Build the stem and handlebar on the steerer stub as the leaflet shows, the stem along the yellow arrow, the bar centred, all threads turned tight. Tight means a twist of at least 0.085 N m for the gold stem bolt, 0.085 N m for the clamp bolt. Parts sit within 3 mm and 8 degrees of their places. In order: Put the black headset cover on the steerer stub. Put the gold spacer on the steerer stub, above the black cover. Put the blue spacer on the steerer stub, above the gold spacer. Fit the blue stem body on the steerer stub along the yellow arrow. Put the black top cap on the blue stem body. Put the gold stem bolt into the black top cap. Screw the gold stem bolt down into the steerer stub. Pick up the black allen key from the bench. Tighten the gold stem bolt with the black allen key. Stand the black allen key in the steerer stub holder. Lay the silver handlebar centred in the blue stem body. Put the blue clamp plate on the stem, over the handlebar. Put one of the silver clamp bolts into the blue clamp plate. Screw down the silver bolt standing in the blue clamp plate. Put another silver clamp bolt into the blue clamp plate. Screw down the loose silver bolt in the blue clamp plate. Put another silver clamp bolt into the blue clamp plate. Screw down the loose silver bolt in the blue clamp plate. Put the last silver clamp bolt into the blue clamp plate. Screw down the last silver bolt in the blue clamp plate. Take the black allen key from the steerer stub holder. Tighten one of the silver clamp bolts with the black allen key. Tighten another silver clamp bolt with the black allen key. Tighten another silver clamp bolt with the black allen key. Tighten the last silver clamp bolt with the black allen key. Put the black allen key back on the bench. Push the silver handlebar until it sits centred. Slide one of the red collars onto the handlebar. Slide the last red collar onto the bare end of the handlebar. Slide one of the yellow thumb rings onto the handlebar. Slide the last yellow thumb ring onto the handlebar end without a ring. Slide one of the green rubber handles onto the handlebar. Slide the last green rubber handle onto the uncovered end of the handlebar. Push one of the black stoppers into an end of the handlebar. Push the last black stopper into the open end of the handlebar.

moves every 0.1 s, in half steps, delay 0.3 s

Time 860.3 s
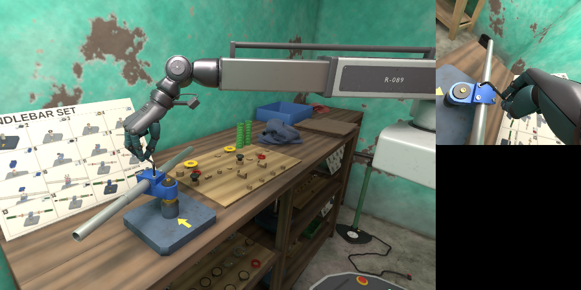C521 R453565400492599509426500433000t515540622i525556621m506554622r492529564l483531557e501514418

R501494501
R501490501
R501488501
R500486503
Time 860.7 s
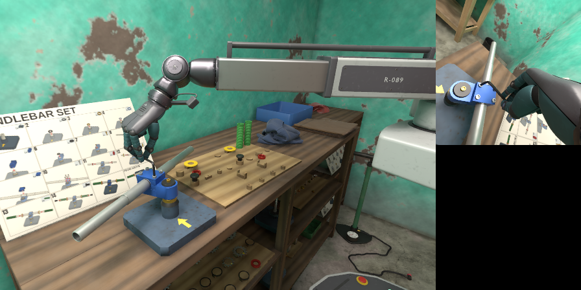C521 R453565400492599509430501429000t516540622i525556621m506554622r492529564l483531557e499514418

hold
hold
hold
R501500501
